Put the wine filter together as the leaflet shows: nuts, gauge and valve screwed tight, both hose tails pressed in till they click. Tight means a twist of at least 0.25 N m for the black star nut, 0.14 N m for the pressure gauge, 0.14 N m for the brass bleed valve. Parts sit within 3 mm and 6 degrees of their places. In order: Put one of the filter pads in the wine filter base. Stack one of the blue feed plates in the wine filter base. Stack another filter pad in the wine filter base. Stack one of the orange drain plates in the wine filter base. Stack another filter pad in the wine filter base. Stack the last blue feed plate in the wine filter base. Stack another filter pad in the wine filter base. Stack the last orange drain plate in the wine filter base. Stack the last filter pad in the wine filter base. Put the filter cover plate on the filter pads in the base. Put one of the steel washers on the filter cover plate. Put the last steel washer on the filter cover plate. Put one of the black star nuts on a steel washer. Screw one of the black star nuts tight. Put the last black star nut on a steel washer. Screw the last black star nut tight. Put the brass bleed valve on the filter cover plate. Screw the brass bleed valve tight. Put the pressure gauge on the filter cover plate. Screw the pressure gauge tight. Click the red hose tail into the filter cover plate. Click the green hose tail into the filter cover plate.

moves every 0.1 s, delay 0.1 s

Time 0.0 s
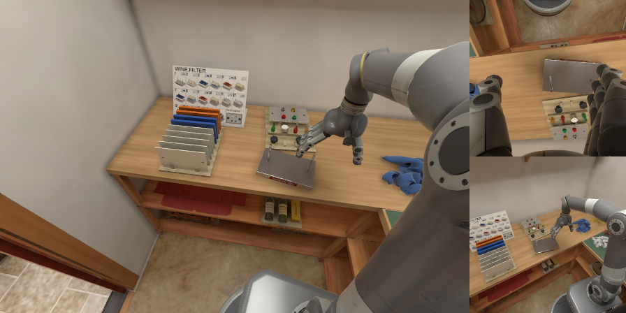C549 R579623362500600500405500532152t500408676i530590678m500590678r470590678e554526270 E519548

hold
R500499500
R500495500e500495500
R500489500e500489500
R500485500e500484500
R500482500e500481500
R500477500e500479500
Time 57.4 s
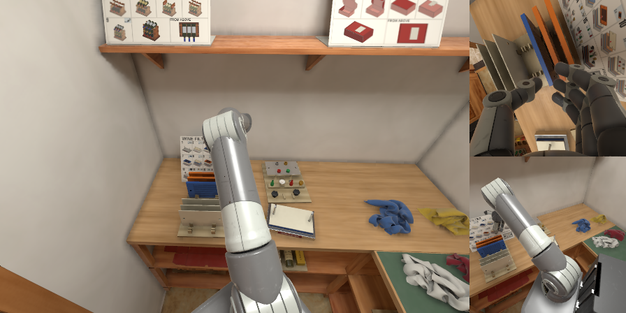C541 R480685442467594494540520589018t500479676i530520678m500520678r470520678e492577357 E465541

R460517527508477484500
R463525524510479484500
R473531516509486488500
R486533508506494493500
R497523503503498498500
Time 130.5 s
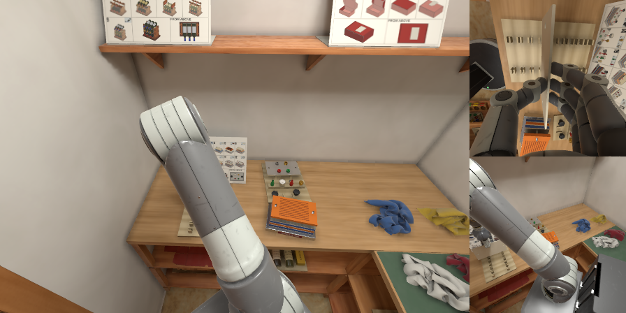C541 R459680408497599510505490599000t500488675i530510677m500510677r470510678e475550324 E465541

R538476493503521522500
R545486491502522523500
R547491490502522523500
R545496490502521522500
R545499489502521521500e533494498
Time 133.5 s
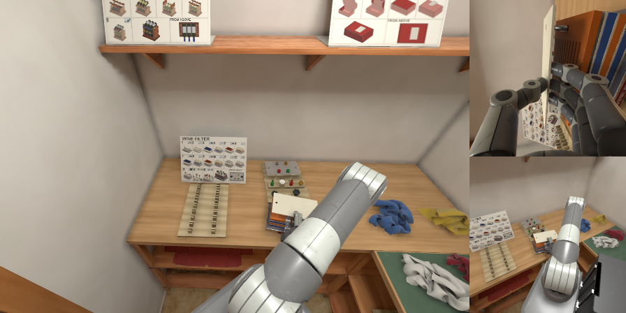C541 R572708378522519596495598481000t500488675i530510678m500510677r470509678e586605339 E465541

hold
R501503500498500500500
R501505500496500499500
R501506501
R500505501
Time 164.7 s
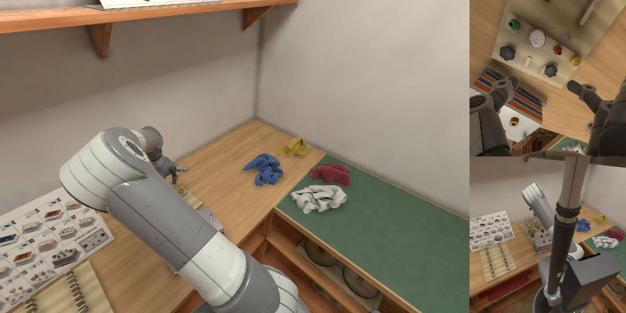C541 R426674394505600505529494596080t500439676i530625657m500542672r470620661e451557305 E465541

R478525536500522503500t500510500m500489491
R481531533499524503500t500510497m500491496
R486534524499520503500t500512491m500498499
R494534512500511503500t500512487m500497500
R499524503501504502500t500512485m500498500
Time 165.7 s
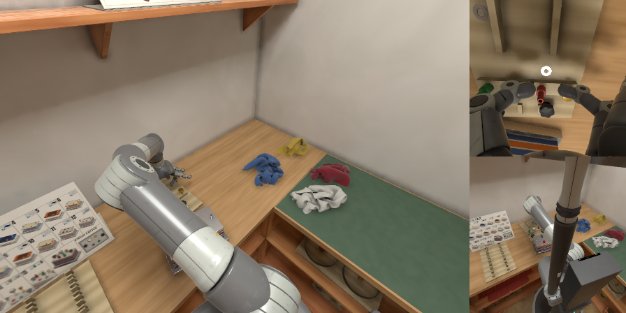C541 R416695410502600502565498576034t500469658i530625657m500526660r470620661e441584323 E465541

Rt500503499m500499500
R500502500m500503501
R499510501i500503497
R498519501i500503497r500501500e495514502
R499523500i500503497
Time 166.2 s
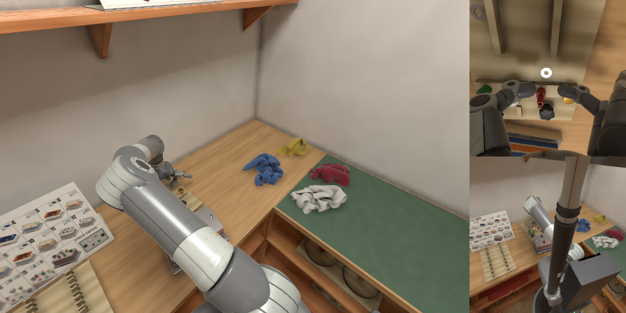C541 R415697410502600502565497576033t500470658i530620661m500526660r470624657e441586324 E465541

R500522499
R501518500i500503497
R501516500i500503497
R500511500i500503497
R500507500i500504497
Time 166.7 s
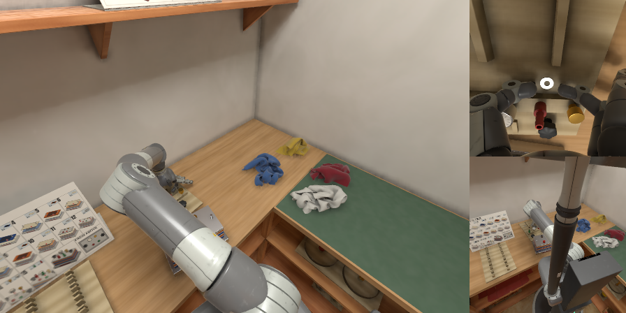C541 R415708410502600502565498576032t500471658i530617663m500526660r470625657e439592325 E465541

R500504500
R500502500
Ri500505496
R501500500i500505496
hold
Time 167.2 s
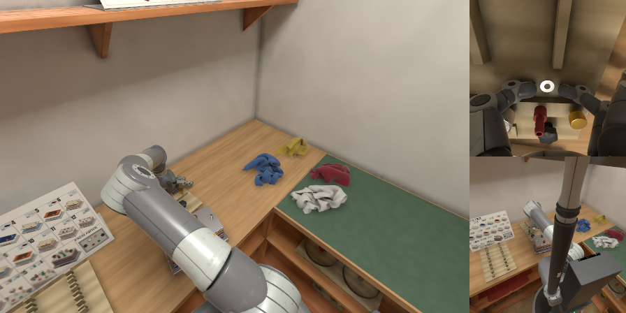C541 R415710410502600502565498576032t500471658i530622660m500526660r470625657e439594326 E465541

hold
Rt500505500m500495500
hold
Rt500505500m500495500
Rt500504500m500495500
Rm500495500
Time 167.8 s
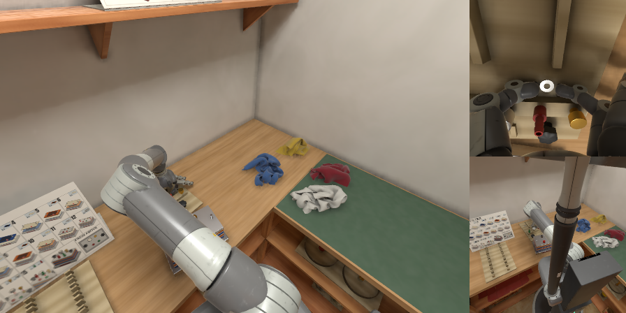C541 R415710410502600502565498576023t500475658i530623659m500522660r470625657e439593326 E465541

Rt500503499m500495500
Rt500504499m500495500
Rt500504500m500495500
Rt500499500m500499500
Rt500501499i500501499m500497498r500498501
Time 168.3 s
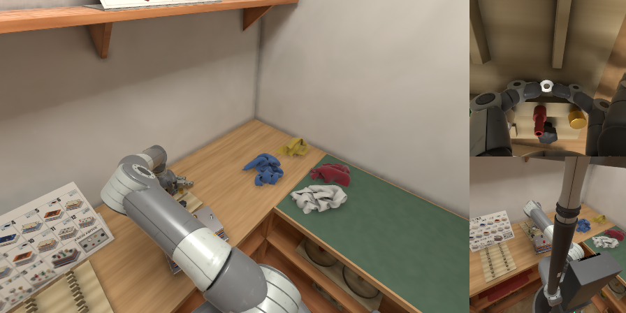C541 R415710410502600502565498576014t500479659i530623659m500516661r470625657e439593326 E465541

R500500500t500502498i500497503m500495497r500494505
R500498500i500494505r500493506
R500495500t500504498i500492506m500494497r500492506
R500492500i500493505r500492506
R500489500i500493505r500492506
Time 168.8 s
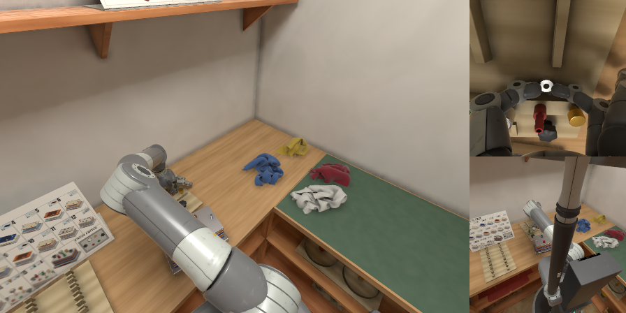C541 R415709410502600502565498576014t500478658i530615665m500516660r470616664e439593326 E465541

R500486500i500492505r500492505
R500481500i500493505r500492505
R500471499500497500500i500494503r500493504
R501463494499493500500i500496502r500493504
R504460483499488501500
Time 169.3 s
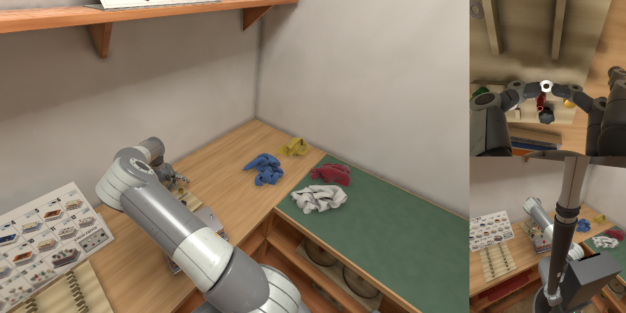C541 R415697410501600502562498578014t500478658i530605672m500516660r470605671e440587324 E465541

R508462471498484501500i500496502
R511466462498483501500
R513470458498485500500e514459469
R514474457498487500500e516463468
R514477456499488500500
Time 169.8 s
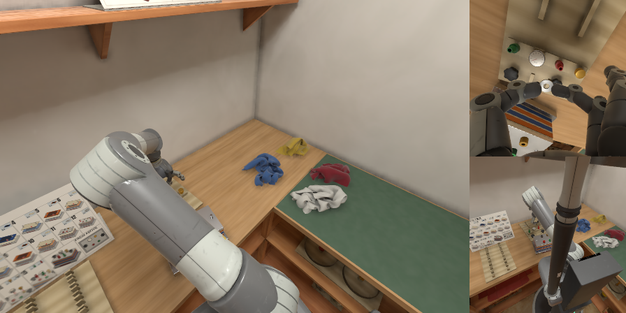C541 R421678391498600500538500593014t500478658i530601673m500516660r470601673e447564311 E465541

R515479454499488499500
R516480453499488499500
R516483453499489499500
R516484453499489499500
R515486452499488499500
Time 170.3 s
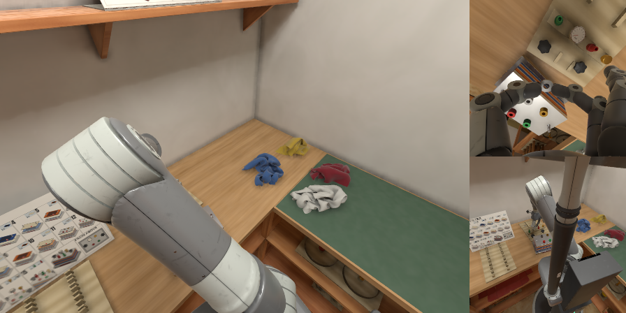C541 R428668369498600500518500598014t500478658i530601674m500516660r470601673e462544293 E465541

R516489451499487499500
R516493451499485499500
R515500454500484499500
R511513468500486498500e512494490
R506521482500489498500
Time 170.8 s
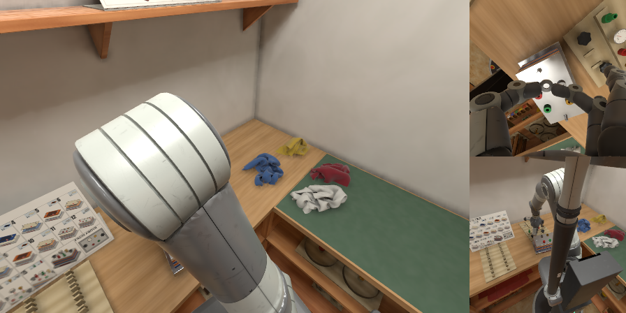C541 R437664340498600500488500599014t500478658i530600674m500516660r470601673e484531281 E465541

R501516493500494498500
hold
hold
hold
R500509501
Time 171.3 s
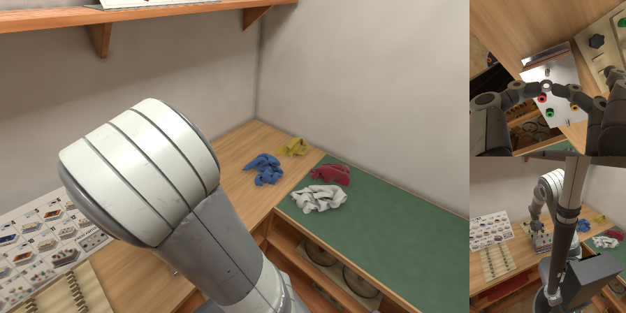C541 R438669337500600500481500598014t500478658i530600674m500516660r470601674e481532280 E465541

R501517501
R501518501
R500515500500500501500
R500511499
R501507500
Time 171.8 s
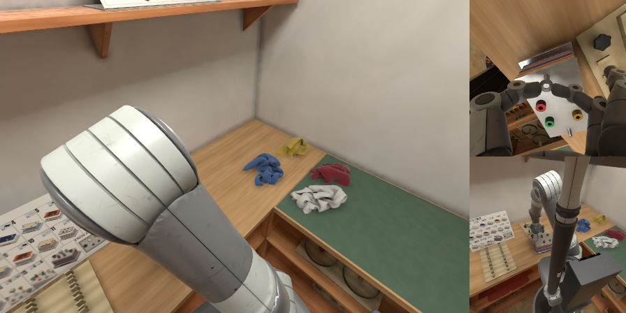C541 R439677338500600500481500598014t500478658i530600674m500516660r470601674e476534282 E465541

R501504500
R500503500
R500503500
R500503500
R500504500
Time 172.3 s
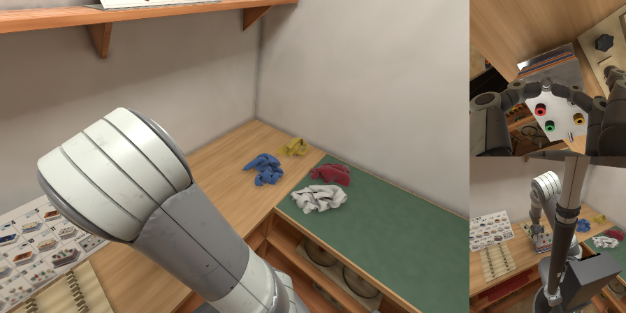C541 R439679338500600500481500598014t500478658i530600674m500516660r470601674e474535283 E465541

R500506500
R500506500
R501506500
R501506500
R500505500
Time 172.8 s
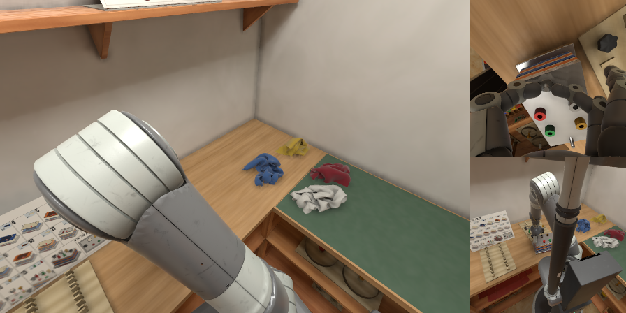C541 R439683338500600500481500598014t500478658i530600674m500516660r470601674e472537284 E465541

R500503500
hold
hold
Rt500503498m500496498
Rt500501499m500498499
Rt500499500m500501500
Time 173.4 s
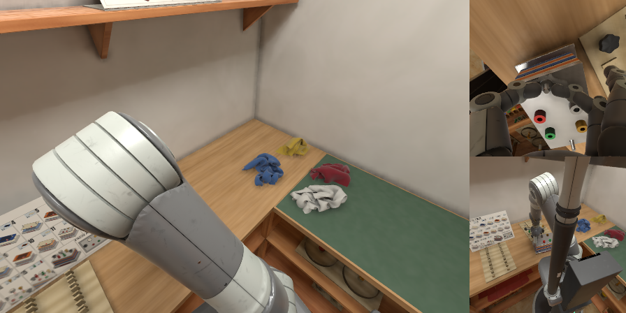C541 R439684337500600500481500598014t500478658i530600674m500516660r470601674e470537285 E465541

Rt500498500m500502500
Rt500496500m500504500
Rt500490501i500510494m500511500r500510494
Rt500486501i500516490m500516500r500516490
Rt500490501i500516489r500518488
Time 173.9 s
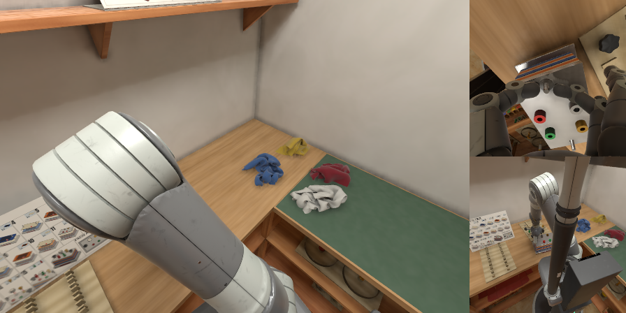C541 R439684337500600500481500598020t500475658i530601674m500519660r470601673e470537284 E465541

Ri500513490r500514490
Ri500510493r500509493
R500499500t500499500
R501494500t500500499i500504497r500502498
R501487501500499500500
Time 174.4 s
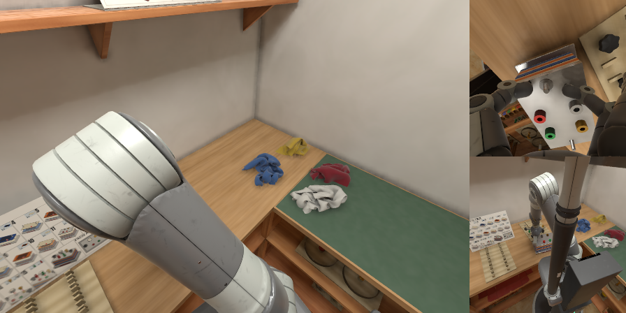C541 R439684337500600500481500598046t500464659i530623658m500533660r470624658e471537284 E465541

R500476503503495502500
R499467506508490504500r500503497
R498462511514483505500
R497462515518478506500
R494467517518477505500
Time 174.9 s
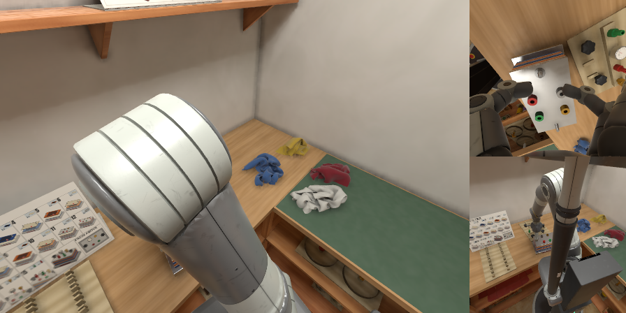C541 R438669341493599512466487593046t500464658i530625657m500533660r470622659e487530280 E465541

R492473517517479504500
R490476517517480502500
R487477519519480500500
R486479521520479499500
R483482523519479497500
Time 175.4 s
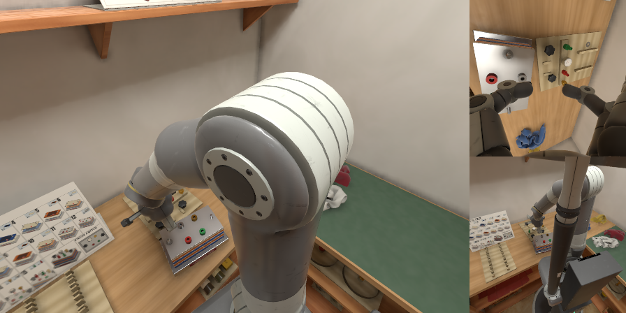C541 R433653351476590538434457562046t500464658i530625657m500533660r470622659e509526281 E465541

R481485524518480496500
R479488524518481495500
R480492522516482493500
R481495521514484493500
R481497522513485492500
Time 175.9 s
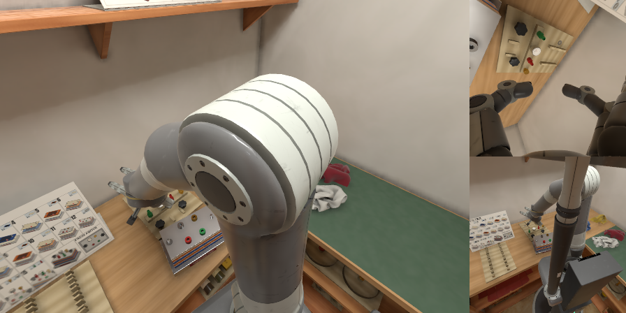C541 R424646362466578553416449520046t500464658i530625657m500533660r470622659e504526280 E465541

R479499521512484491500
R478500521512484490500e468508501
R477502522512484488500
R472506527513480484500
R468512528513477481500
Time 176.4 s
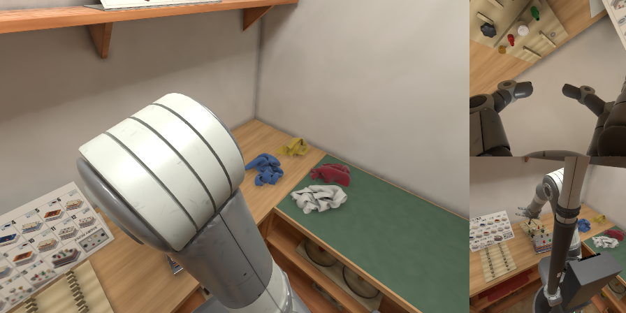C541 R412646374462571559408465482046t500464658i530625657m500533660r470622659e485531279 E465541

R467516528511476479500
R469517526509475478500e453527508
R470518523506474477500e459527513
R473520523504475477500e463528517
R476522522503474478500e469528521
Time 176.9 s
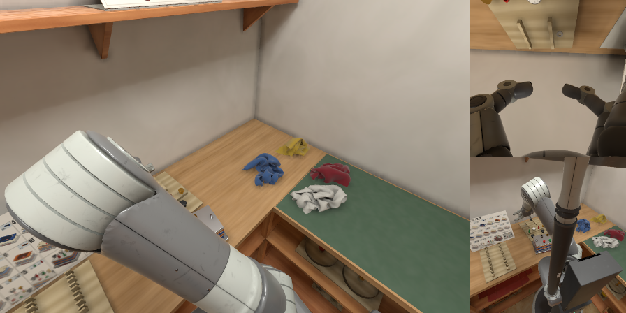C541 R394655390465576555426513434046t500464658i530625657m500533660r470622659e460544285 E465541

R478523518501473479500
R480523515499473480500
R483522515498473480500
R485522513497472481500
R486522511495472482500
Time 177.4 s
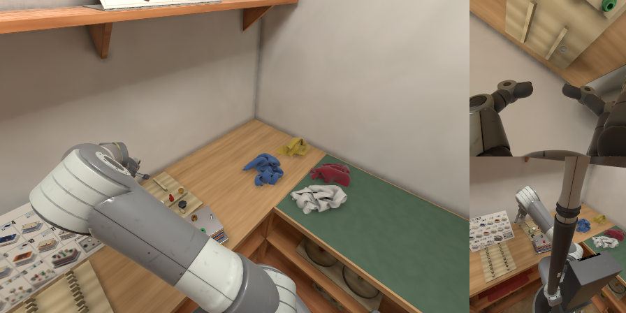C541 R382668400475589539479535409046t500464658i530625657m500533660r470622659e445561298 E465541

R489522510493472483500
R490522508492471485500
R492520507491471487500
R494519506491473488500
R496517505491477491500
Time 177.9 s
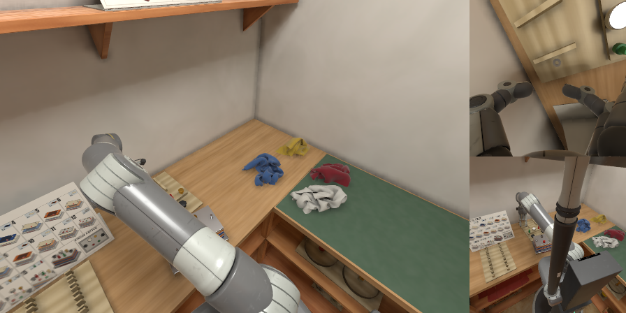C541 R376681404490598517541519411046t500464658i530625657m500533660r470622659e441580319 E465541

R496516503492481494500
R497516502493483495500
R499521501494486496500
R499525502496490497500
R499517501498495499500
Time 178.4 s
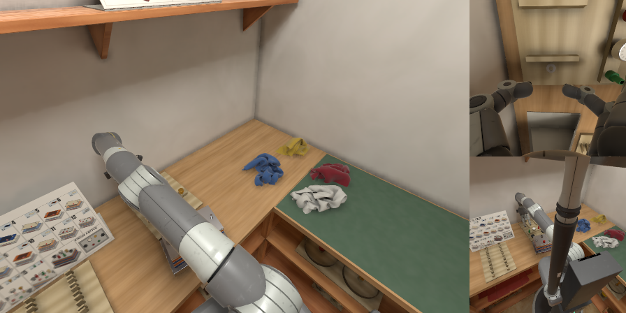C541 R375691406501600501572500431046t500464658i530625657m500533660r470622659e442605335 E465541

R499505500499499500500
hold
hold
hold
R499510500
